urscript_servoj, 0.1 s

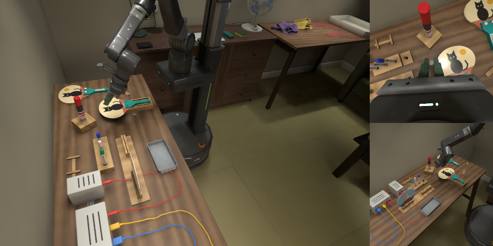R joints -28 41 84 143 -40 76, 575 234 147, 47 -19 -86, -38 -92 -1, 13. Torso joints 462. Base. Camera 720 1051 781, -42 -59 -69, -86 51 9
servoj([-0.4864, 0.7172, 1.4601, 2.5034, -0.7046, 1.3185])
rq_move(226)
set_torso([0.462])
set_base([0.000, 0.000, 0.0000])

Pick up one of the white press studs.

servoj([-0.5116, 0.6366, 1.6199, 2.4444, -0.6618, 1.4176])
rq_move(255)
